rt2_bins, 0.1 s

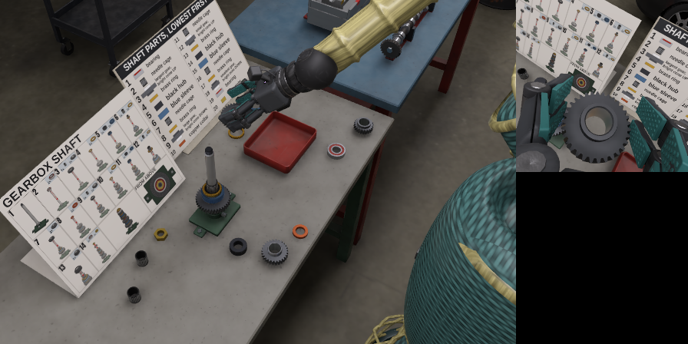R 696 54 302, 67 37 -64, 48 -88 0, 75. Base. Camera 48 746 1223, 41 -49 -77, -77 -64 0

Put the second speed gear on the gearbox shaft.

0 128 146 130 128 128 129 118 128 128 128
